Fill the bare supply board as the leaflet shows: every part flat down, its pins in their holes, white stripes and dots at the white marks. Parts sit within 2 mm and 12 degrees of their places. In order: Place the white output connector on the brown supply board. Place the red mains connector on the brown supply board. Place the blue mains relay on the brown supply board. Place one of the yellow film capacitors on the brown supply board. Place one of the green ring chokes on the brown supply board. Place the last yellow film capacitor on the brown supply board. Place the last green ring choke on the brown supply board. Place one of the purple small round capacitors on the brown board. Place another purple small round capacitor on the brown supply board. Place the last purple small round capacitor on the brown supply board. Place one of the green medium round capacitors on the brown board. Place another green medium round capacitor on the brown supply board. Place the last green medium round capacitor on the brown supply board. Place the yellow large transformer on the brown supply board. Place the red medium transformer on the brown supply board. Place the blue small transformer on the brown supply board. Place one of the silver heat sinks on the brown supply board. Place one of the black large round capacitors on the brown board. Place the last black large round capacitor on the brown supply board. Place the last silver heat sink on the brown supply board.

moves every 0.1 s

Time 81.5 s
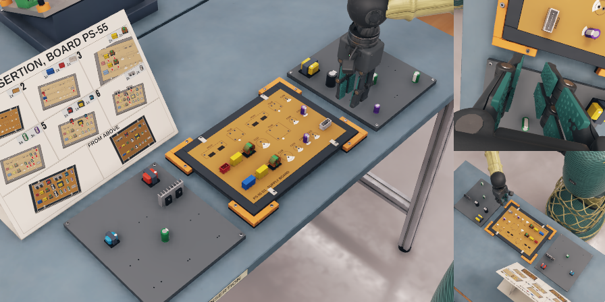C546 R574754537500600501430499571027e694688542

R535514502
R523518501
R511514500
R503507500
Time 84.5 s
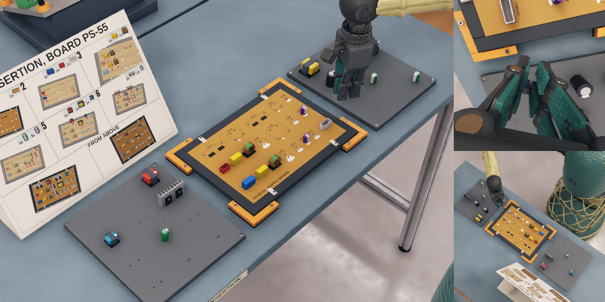C546 R567756543501600499477501597012e688685542

R463497510501532501500e463485500
R463498510501533501500e462485498
R462499510500533501500e462487497
R463500510500533500500e461488497
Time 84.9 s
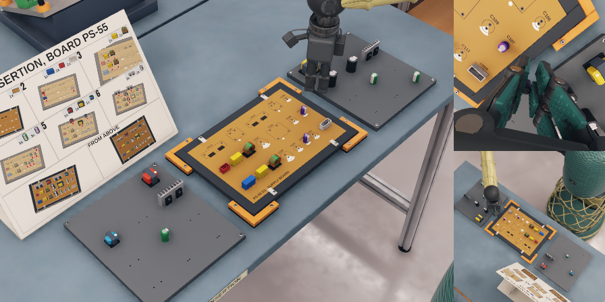C546 R551756547501600499527500596012e671679541

R464501510501532500500e461490496
R466502509501529501500e465491495
R471504507501526501500e470494496
R478509506501520501500
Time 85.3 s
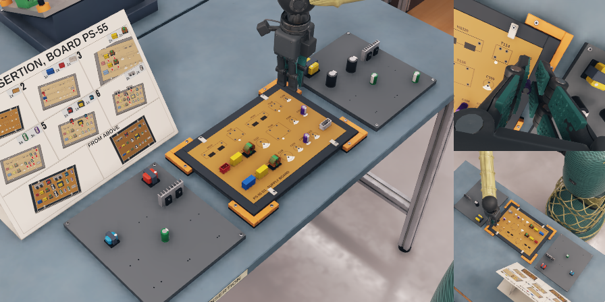C546 R537757551501600500565499576012e655675539

R485514504500512501500
R493512502500506500500
R499506501
hold
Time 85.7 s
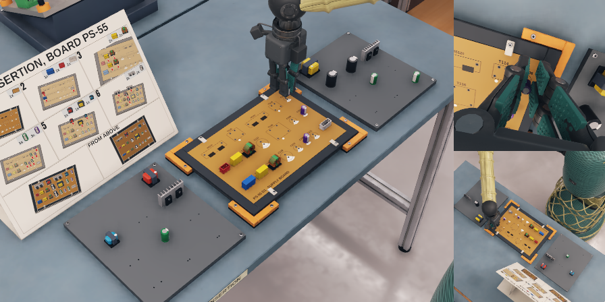C546 R534761552501600500571499571012e650676539

R500500499
hold
hold
R500502499
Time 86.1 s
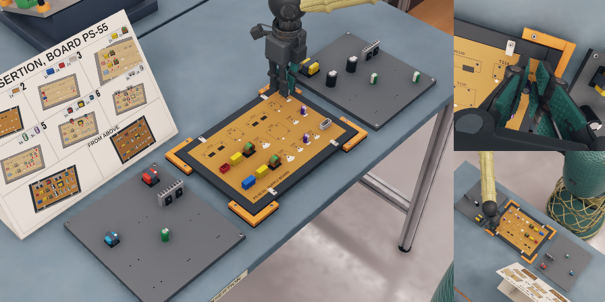C546 R534762552501600500571499571012e650676539

R500504499
R500504500
R500503500
hold
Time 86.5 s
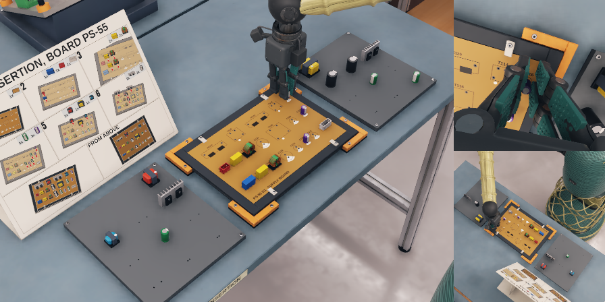C546 R534763552501600500570499571012e649676540

R500501500
hold
R500500499
R500502499
R500504500
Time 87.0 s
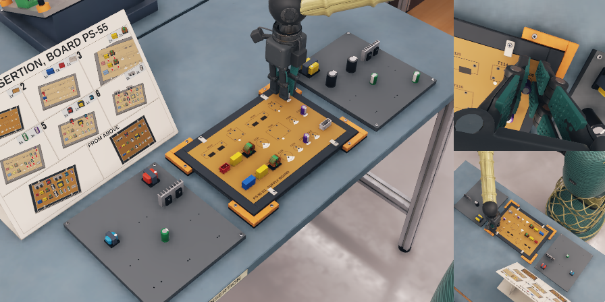C546 R534764552501600500571499571012e649676540

R500504500
hold
hold
R500501500500500500510
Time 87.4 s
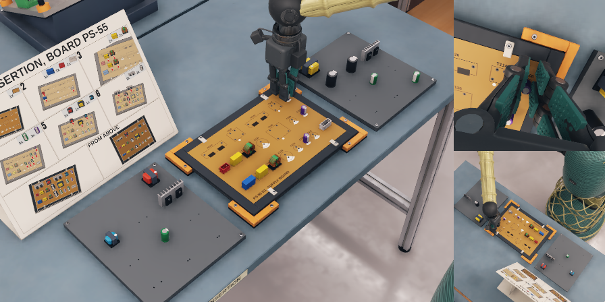C546 R534765552501600500570499571012e649676540

R500501500500500500508
hold
hold
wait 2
R500496499
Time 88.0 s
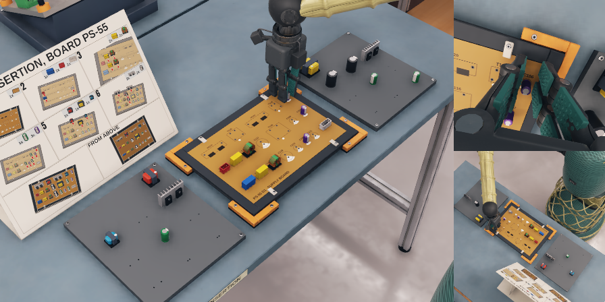C546 R534765552501600500570499571020e649677540

R500492499e503500500
R499487500e503499499
R501483501e504496498
R508480502
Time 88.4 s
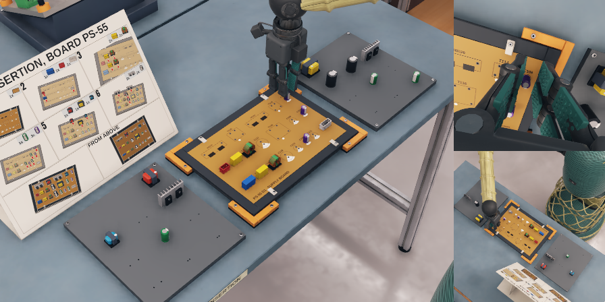C546 R534760552501600500570499571020e651676539

R517480504500500500503
R530486508
R541493513500500500504e541502502
R550496515e549507503
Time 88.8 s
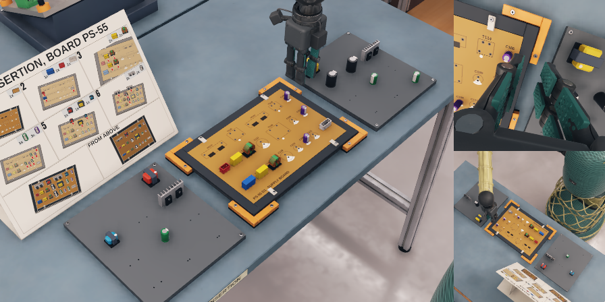C546 R547754556500600500570500571027e664674539

R554496517500500500504e553508500
R556498518e554510498
R556502517e552513498
R552504516e547515497
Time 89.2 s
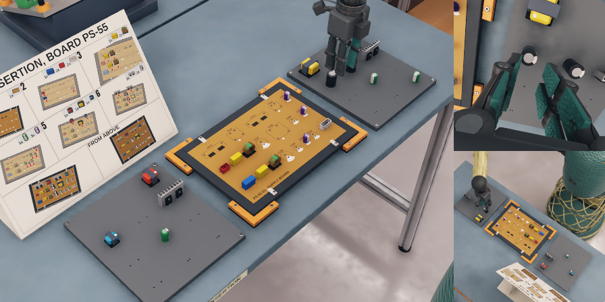C546 R571753563499600500570500571031e688679539

R545506514e540515497
R533511510
R522516506
R510514503
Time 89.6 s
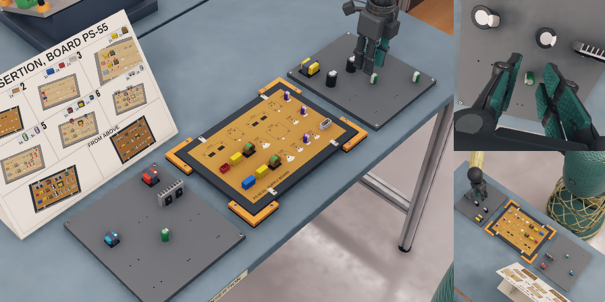C546 R586758568499600500570500571031e702685538

R503507501
hold
hold
hold
hold
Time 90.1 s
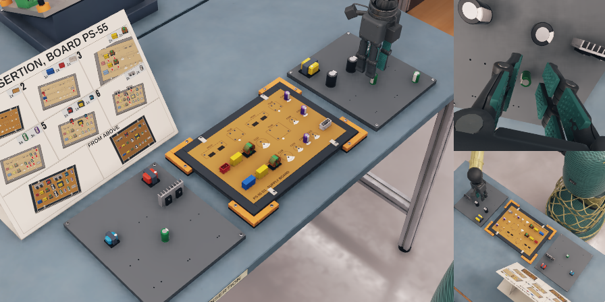C546 R587760569500600500570500571031e702685538

R499507499
R499514499
R499513500
R499507500
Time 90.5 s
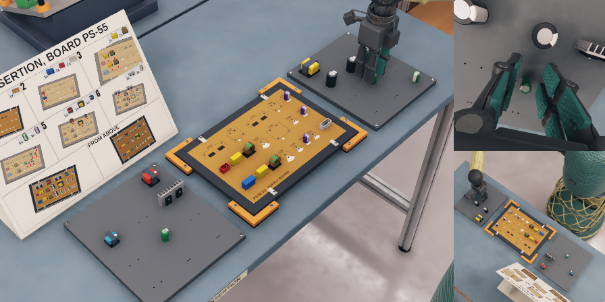C546 R587764569500600500570500571031e702686539

R500503499500500500500
hold
R500500499500500500469
hold
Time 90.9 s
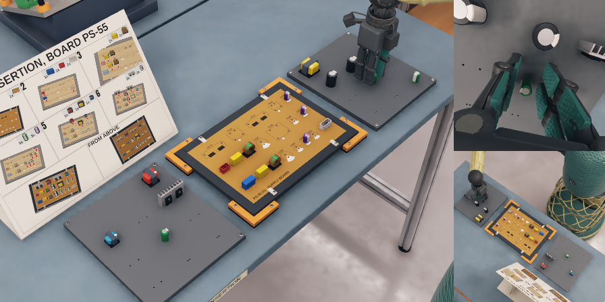C546 R587765568500600500570500571031e702687539

hold
hold
hold
hold
R499494500e500501500
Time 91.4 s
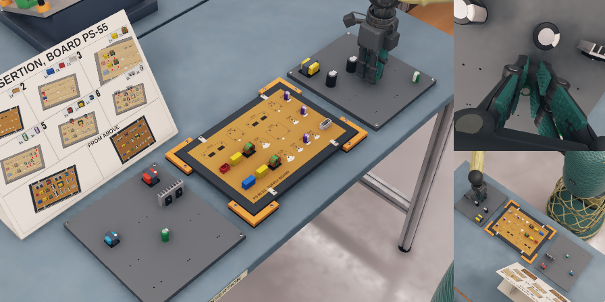C546 R587765568500600500570500571015e702687539

R499488499e500500499
R495483493500496500500e498495498
R489482486500490500500e493492499
R480486476500483499500e486491501
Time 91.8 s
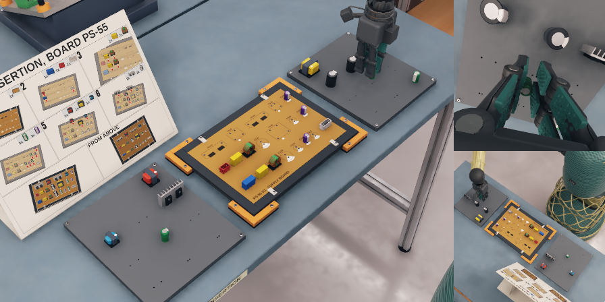C546 R584758564500600500562500578015e701685538

R473492467500477500500e480492502
R468494461499472500500e476491503
R465494457499469500500e471490503
R464495455500467500500e468491503
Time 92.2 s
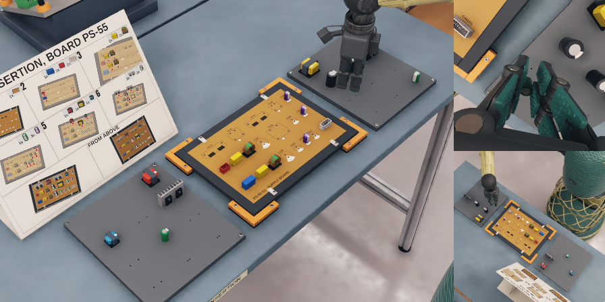C546 R572756549501600500529500596015e690680539

R463496455500467501500e467494503
R464497455499467501500e465494503
R464498455499468500500e463495503
R463498455499468500500e460496502
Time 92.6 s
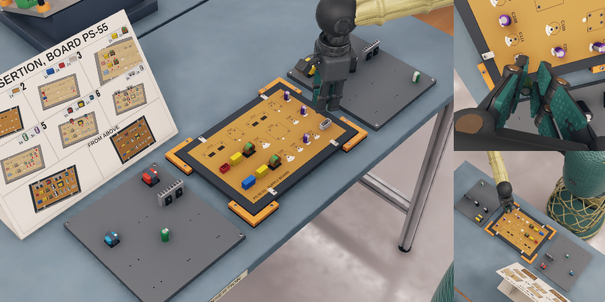C546 R556754529501600500479500598015e674677540

R464500456499468501500e460497501
R467500460499470501500e463499500
R472502465500474501500e466501500
R479511474500481501500
